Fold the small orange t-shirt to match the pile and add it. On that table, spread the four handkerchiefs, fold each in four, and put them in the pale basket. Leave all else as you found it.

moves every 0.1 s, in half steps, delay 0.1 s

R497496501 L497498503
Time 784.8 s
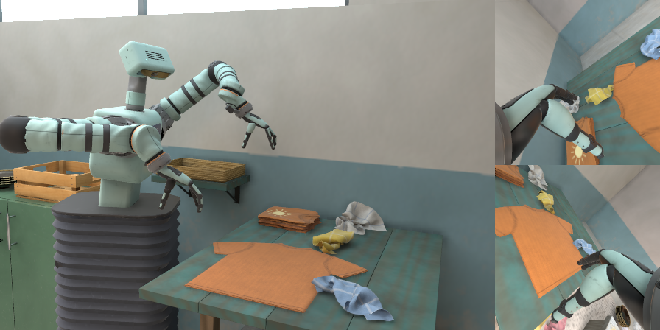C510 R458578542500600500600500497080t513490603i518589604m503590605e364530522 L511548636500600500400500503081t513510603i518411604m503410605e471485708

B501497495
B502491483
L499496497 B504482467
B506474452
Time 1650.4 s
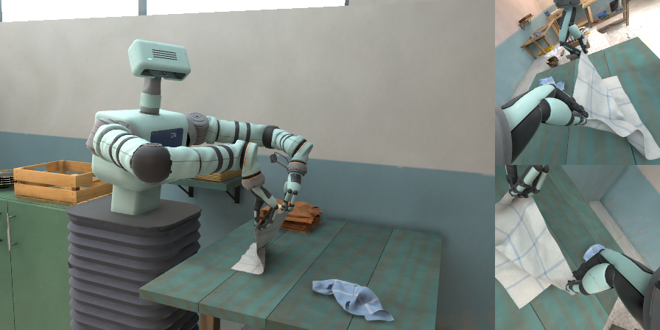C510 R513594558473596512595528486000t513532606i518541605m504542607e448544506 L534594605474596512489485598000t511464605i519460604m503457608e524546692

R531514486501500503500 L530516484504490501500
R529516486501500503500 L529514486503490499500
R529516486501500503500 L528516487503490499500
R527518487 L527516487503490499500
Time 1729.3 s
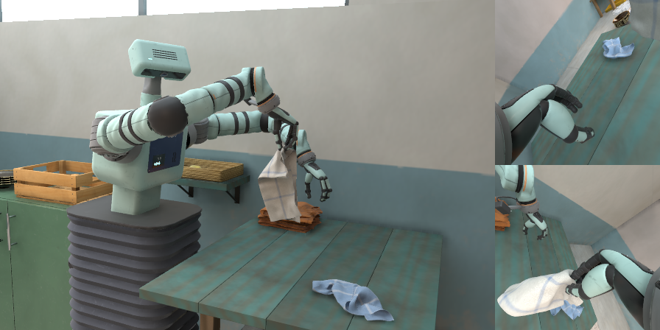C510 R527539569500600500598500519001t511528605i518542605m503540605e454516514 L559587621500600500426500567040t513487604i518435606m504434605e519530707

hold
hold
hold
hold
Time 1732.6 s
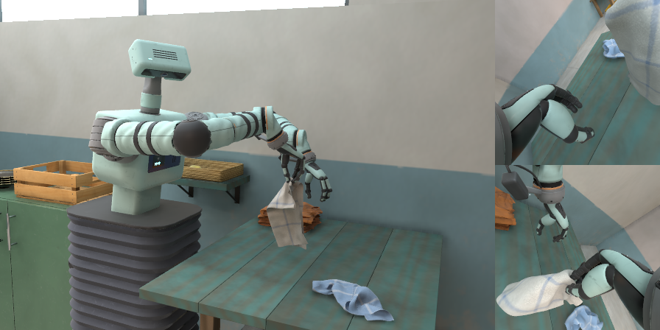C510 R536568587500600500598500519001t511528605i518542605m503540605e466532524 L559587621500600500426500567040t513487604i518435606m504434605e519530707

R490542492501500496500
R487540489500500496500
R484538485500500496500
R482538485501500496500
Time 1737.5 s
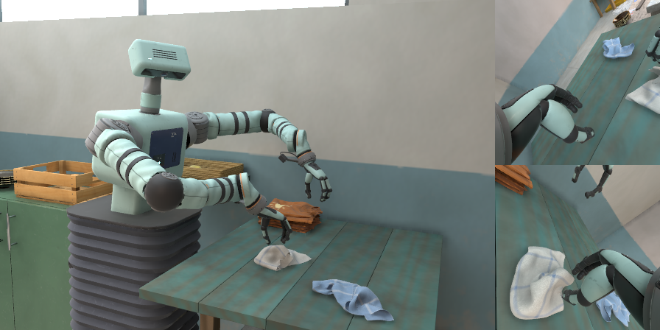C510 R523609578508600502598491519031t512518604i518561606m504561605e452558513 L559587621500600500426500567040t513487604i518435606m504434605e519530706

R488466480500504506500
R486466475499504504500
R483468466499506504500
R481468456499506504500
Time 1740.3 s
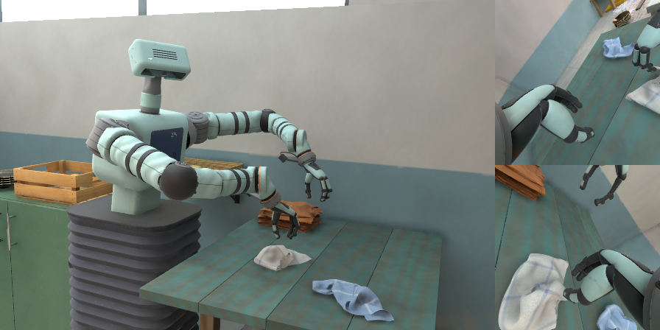C510 R531610584500600500594500534025t513520604i518558605m504558605e460557520 L559587621500600500426500567040t513487604i518435606m504434605e519530706

R500522504
R499518502500498500500
R498518499
R496516499
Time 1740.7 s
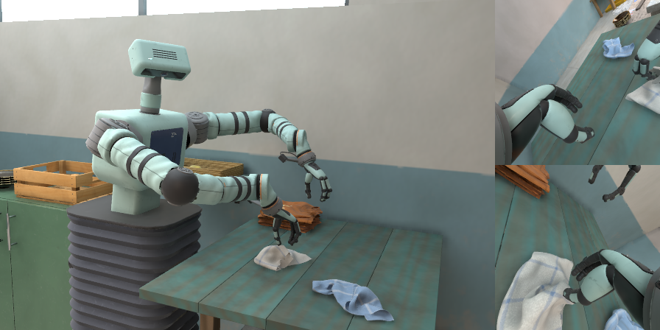C510 R532615584500600500593500536025t513520604i518558605m504558605e460560522 L559587621500600500426500567040t513487604i518435606m504434605e519530707

R496514500
R498510499
R498506499
hold
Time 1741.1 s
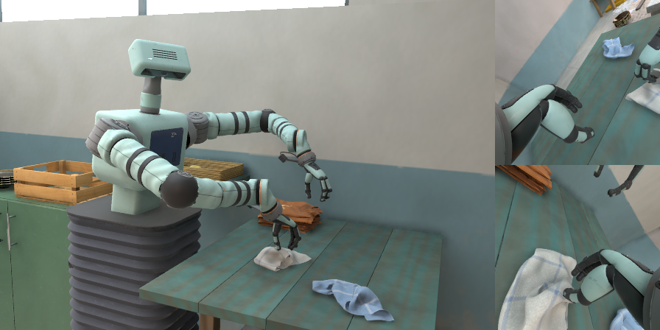C510 R532618584500600500593500536025t513520604i518558605m504558605e460562522 L559587621500600500426500567040t513487604i518435606m504434605e519530707

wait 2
Ri500499500
Rt500504500i500495500m500496500
hold
Rt500504500i500495500m500495500
Rt500503500i500495500m500495500
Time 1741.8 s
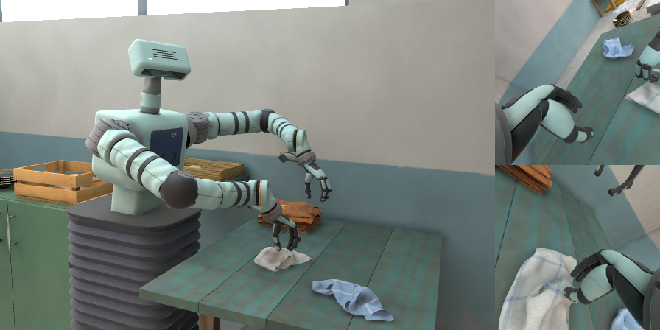C510 R532618584500600500593500536018t513524604i518554605m504554605e460562522 L559587621500600500426500567040t513487604i518435606m504434605e519530707

Rt500503500i500495500m500495500
Rt500503500i500494500m500495500
Rt500503500i500494500m500495500
Rt500503500i500494500m500495500
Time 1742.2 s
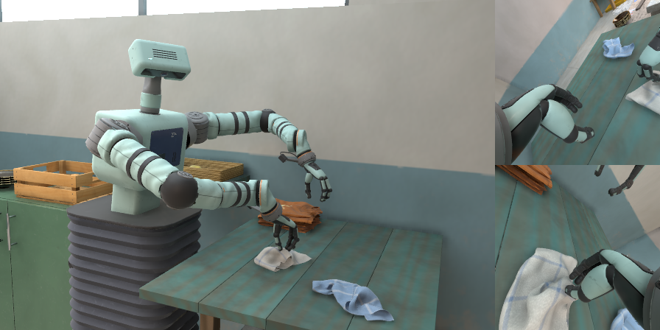C510 R532618584500600500593500536008t513527604i518547606m504548605e460562522 L559587621500600500426500567040t513487604i518435606m504434605e519530707

Rt500504500i500494499m500495500
Rt500504500i500493498m500495500
Rt500504500m500495500
Rt500504500m500495500
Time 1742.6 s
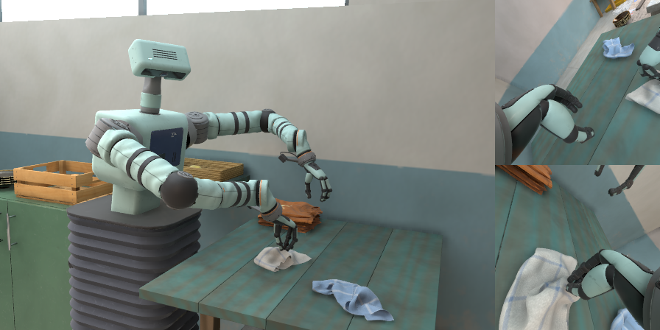C510 R532618584500600500593500536000t513531604i518540605m504542605e460562522 L559587621500600500426500567040t513487604i518435606m504434605e519530707

Rt500505500
Rt500505500
Rt500506500
Rt500507499
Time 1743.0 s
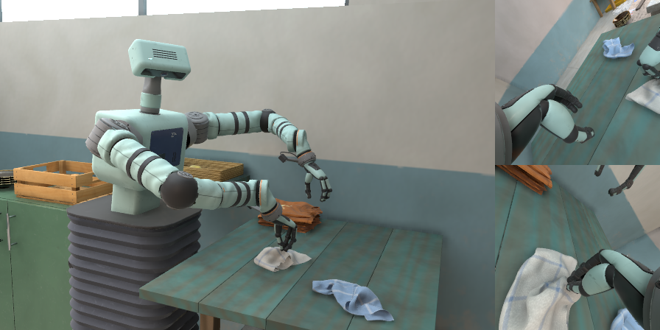C510 R532618584500600500593500536000t512533605i519540605m504539606e460562522 L559587621500600500426500567040t513487604i518435606m504434605e519530707

Rt500508499i499500500
Rt501509497i499496499m500497498
Rt501511496i498493498m500496498
Rt501512496i499491497
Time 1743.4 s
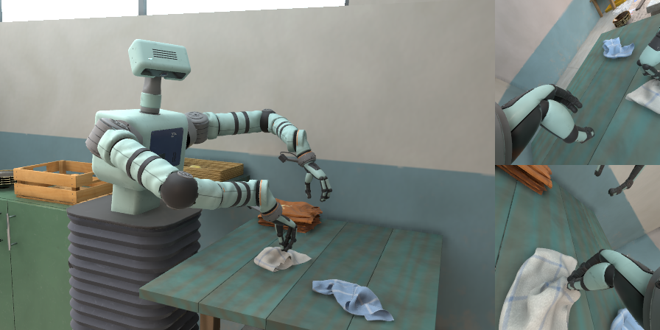C510 R532618584500600500593500536000t512535605i518542605m503539606e460562522 L559587621500600500426500567040t513487604i518435606m504434605e519530707

Ri499492497
hold
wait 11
R498486499
R498474499
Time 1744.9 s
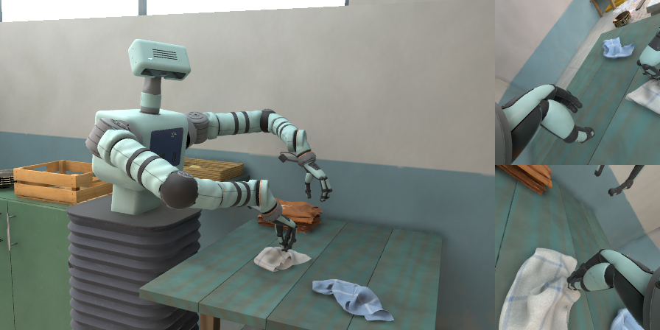C510 R532618584500600500593500536000t512536605i519540605m503539606e460561522 L559587621500600500426500567040t513487604i518435606m504434605e519530706

R496472499
R496470500m501496498
R497470501
R498472499
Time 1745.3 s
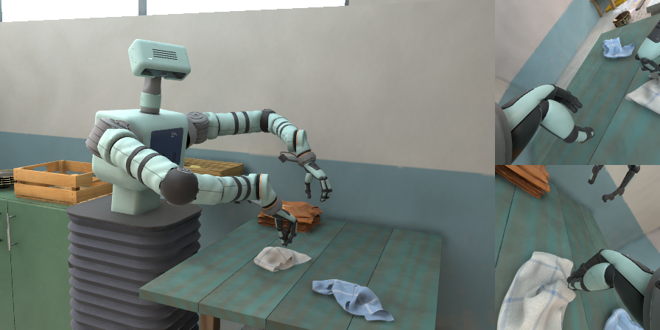C510 R531612584500600500593500536000t512536605i519540605m503539606e460558521 L559587621500600500426500567040t513487604i518435606m504434605e519530707

R498470499t501501499i499501500m500503499
R498470499
R498472499
R497472501t501503499
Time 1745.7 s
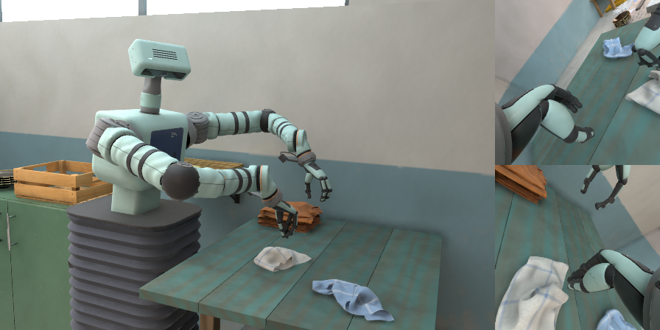C510 R532606584500600500593500536000t512534605i518541605m503541605e461554520 L559587621500600500426500567040t513487604i518435606m504434605e519530707

R497470501t501505499i500499500
R496472499
R496482499t501504499i500501500
hold
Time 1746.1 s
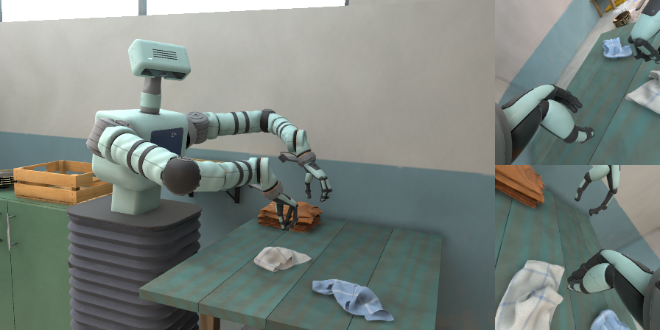C510 R532601584500600500593500536000t512535605i518542605m503542605e461551520 L559587621500600500426500567040t513487604i518435606m504434605e519530707

hold
Rm500499500
hold
Rt501503499
hold
hold
hold
hold
Ri501501500
hold
hold
Rt500502499
Ri500502500
hold
Rt501504499i500501500
hold
hold
hold
hold
hold
hold
hold
hold
Ri500502500
Rt500503499
hold
hold
Rt501504499
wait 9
Rt500503499
hold
hold
hold
hold
hold
R494496498500506500500t501502499i501502500m500501500
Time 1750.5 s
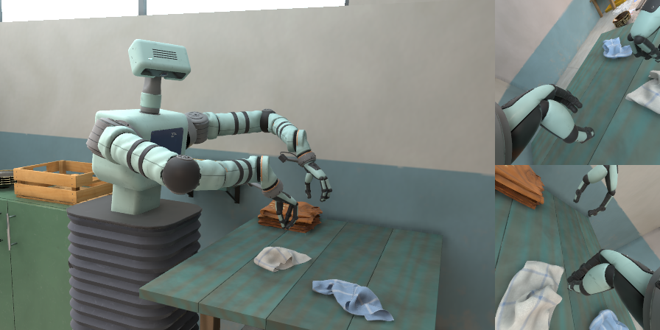C510 R532601584500600500593500536000t511534605i518541605m503541605e461551520 L559587621500600500426500567040t513487604i518435606m504434605e519530707

R491498495501514498500t500494500i501510502m500509501
R487498490501522498500t500483500i501520502m500517501
R485500488500528500500t500479500i501523501m500519500
R484502487500530500500t501484499i500519499m500515499
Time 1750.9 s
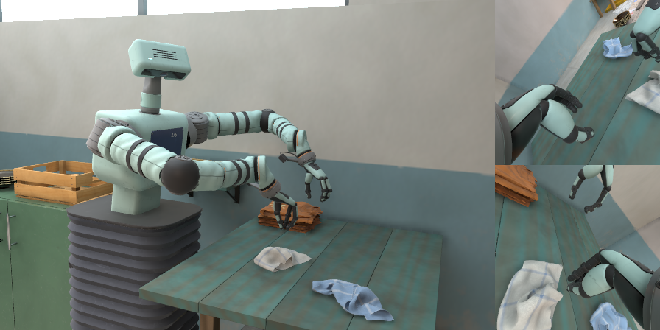C510 R530601583501600500597499523016t511524605i519553608m503553606e460552519 L559587621500600500426500567040t513487604i518435606m504434605e519530707

R483504489500530500500i499510498m500509499
R485506490500530500500t501497500
R485506490498530499500
R484506492499528502500
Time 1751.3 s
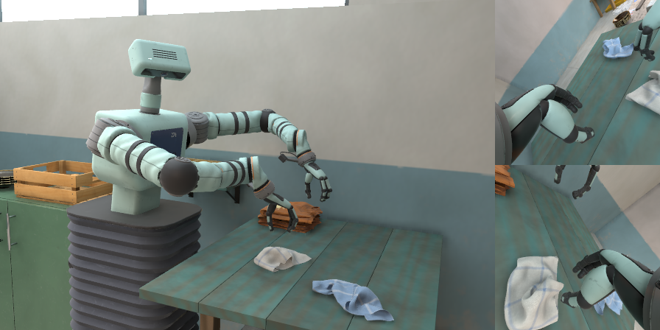C510 R527602580501600500600499500040t512512604i518566605m503565605e460553519 L559587621500600500426500567040t513487604i518435606m504434605e519530707

R486508492499528502500t501501500i500499500e508500507
R486510492500530500500e509500510
R486510492500530500500t500501500
R488510493498530499500
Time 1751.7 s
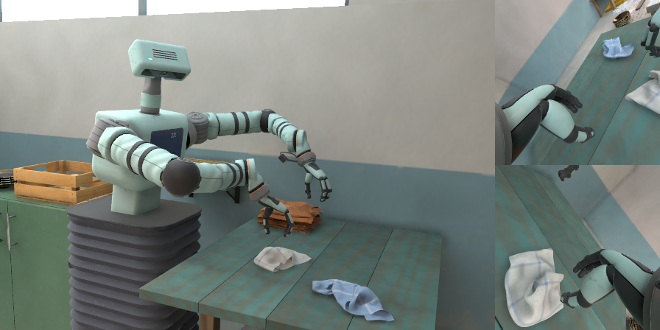C510 R524605578500600500597500477040t513513604i518566605m503565605e461553520 L559587621500600500426500567040t513487604i518435606m504434605e519530707

R488512493498530499500
R488514493500530500500
R487514495500530500500
R487514495500530500500
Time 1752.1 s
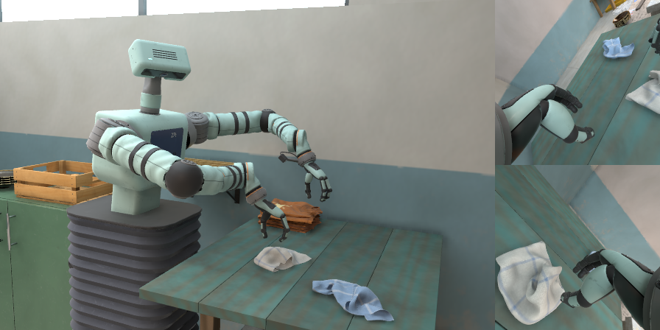C510 R522608577500600500589500455039t513513605i518566605m503565605e463556524 L559587621500600500426500567040t513487604i518435606m504434605e519530707

R489516496500530500500
R489522496500530500500
R489526496500528500500
R491522496498522499500
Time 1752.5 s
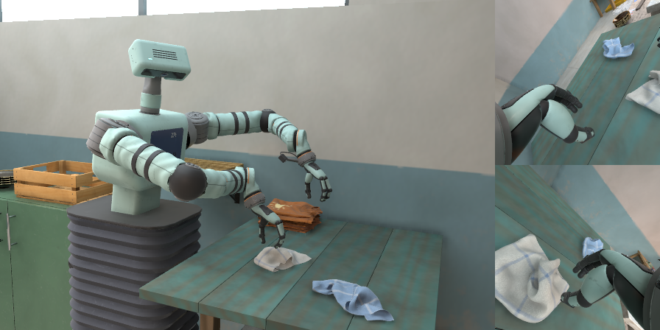C510 R520613576500600500576500435039t513513605i518566605m503565605e464559527 L559587621500600500426500567040t513487604i518435606m504434605e519530707

R494516498498516499500
R496506500500508500500
hold
hold
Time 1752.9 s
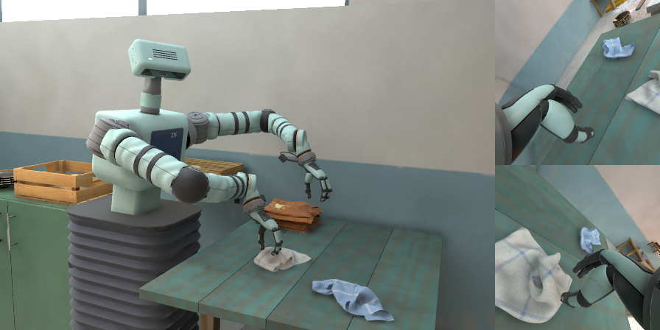C510 R519617576500600500569500428039t513513605i518566605m503565605e465560529 L559587621500600500426500567040t513487604i518435606m504434605e519530707

hold
R496508499
R496522499
R498528499
R498530499
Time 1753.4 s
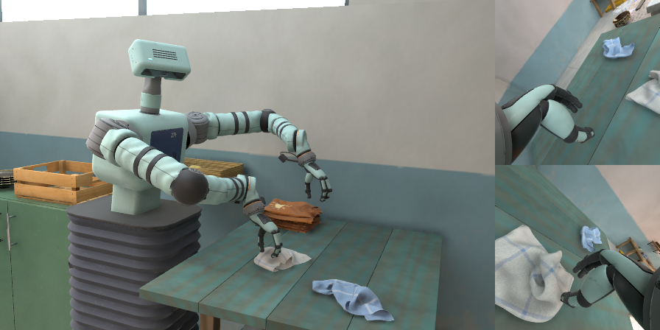C510 R519620576500600500569500428039t513513605i518566605m503565605e464563530 L559587621500600500426500567040t513487604i518435606m504434605e519530707

R498526499
R496522499
R496518499
R498512499
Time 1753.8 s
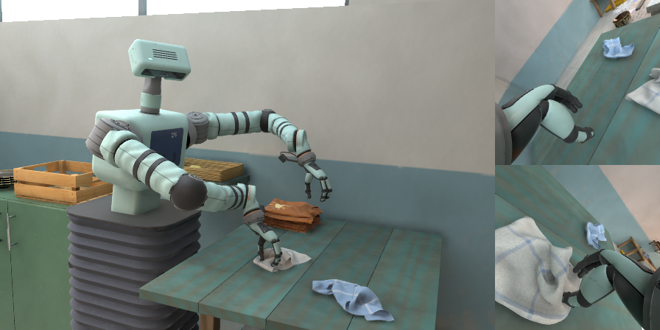C510 R519627576500600500569500428039t513513605i518566605m503565605e464566531 L559587621500600500426500567040t513487604i518435606m504434605e519530707

R497506501
R497502501
hold
hold
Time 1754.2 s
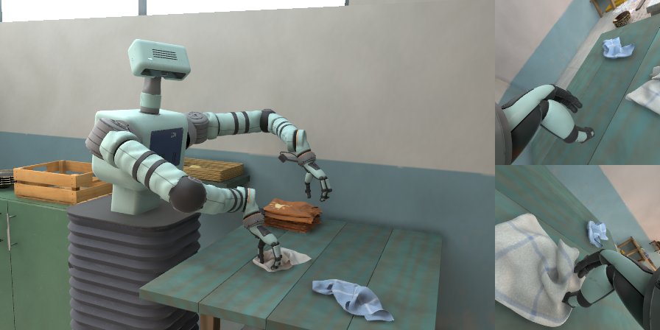C510 R519628576501600500570499428039t512514605i518565605m503565605e464567531 L559587621500600500426500567040t513487604i518435606m504434605e519530706

R498502499t500501500i500499500m500500501
Rt500505500i500495500m500496501
hold
Rt500505500i500495500m500495500
Rt500504500i500495500m500495500
Rt500504500i500495500m500495500
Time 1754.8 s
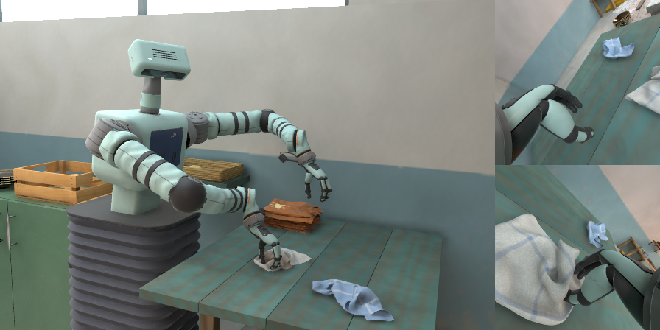C510 R519628575501600499570499428030t512518605i518561605m503561605e464567531 L559587621500600500426500567040t513487604i518435606m504434605e519530706

Rt500505500i500495500m500495500
Rt500505500i500495500m500496500
Rt500505500i500494500m500496500
Rt500505500i500494500m500496501
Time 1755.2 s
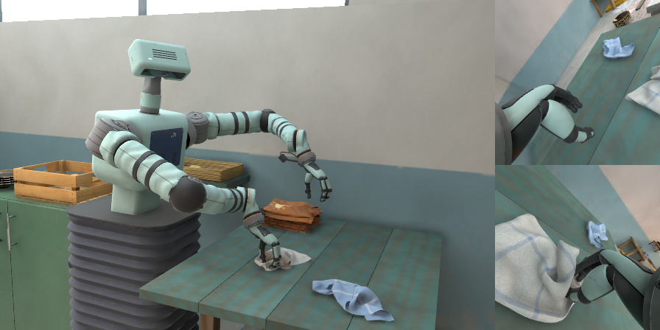C510 R519628576501600499570499428020t512523605i518556606m503555605e464567531 L559587621500600500426500567040t513487604i518435606m504434605e519530706

Rt500505500i500494500m500496501
Rt500506500i500493500m500495500
Rt500506500i500493500m500494500
Rt500506500i500493500m500494500
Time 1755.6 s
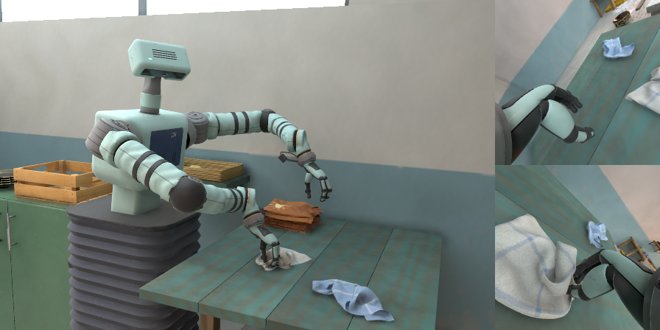C510 R519628576501600499570499428009t512528605i518550606m503550605e464566531 L559587621500600500426500567040t513487604i518435606m504434605e519530706

Rt500507500i500492499m500494500
Rt500508499i500497498m500494499
R496504500t500509499m500494500
Rt500504499i499499499m500494500
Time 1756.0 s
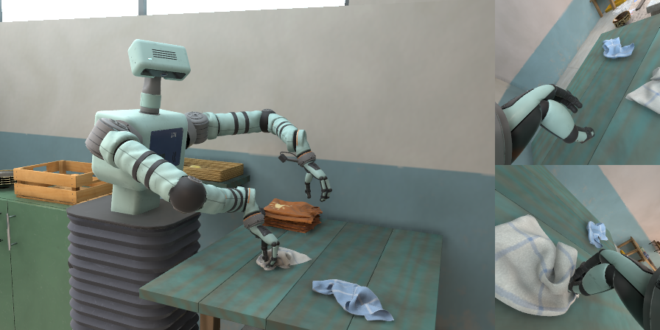C510 R519628576501600500570499428001t512531606i518546606m503544606e464566531 L559587621500600500426500567040t513487604i518435606m504434605e519530706

Rt501507498i499496499m500498499
Rt501511496i499492498m501497497
Rt501515495i499491497m501496497
hold
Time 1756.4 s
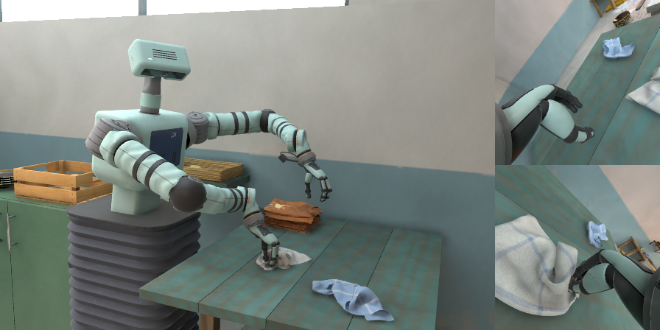C510 R519628576500600500570499428000t512532606i518546606m503543606e464566531 L559587621500600500426500567040t513487604i518435606m504434605e519530706

hold
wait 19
R496494499
R497484501
R499468502500498500500
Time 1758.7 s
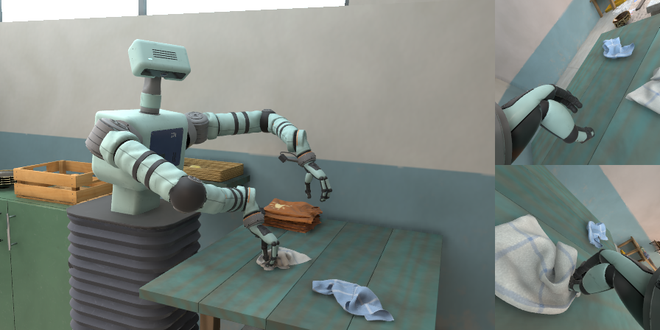C510 R519626576500600500570500428000t512533605i517545606m503544606e464566531 L559587621500600500426500567040t513487604i518435606m504434605e519530706

R499456502500496500500
R501452503500496500500
R502452501500496500500
R502450501500496500500
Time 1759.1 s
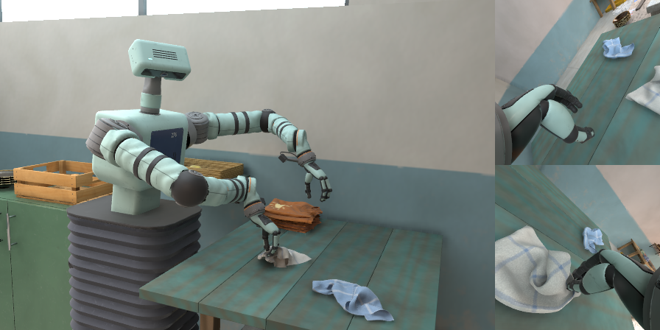C510 R520617576500600500572500430000t512533605i517545606m503544606e465561529 L559587621500600500426500567040t513487604i518435606m504434605e519530707

R500450500500496500500e507466494
R501450498500496500500
R501448498500496500500
R501446498500494500500
